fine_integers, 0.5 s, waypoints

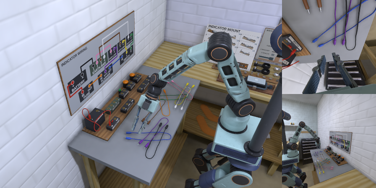R 488 218 101, 20 51 -83, -98 5 -20, 28. Base. Camera 147 967 1009, 31 -71 -63, -92 -40 0
48819,21841,10089,-18327,18321,3189,2824,0,0,0

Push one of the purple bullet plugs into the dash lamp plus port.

46750,20903,5965,-15044,19278,5866,2824,3,18,0
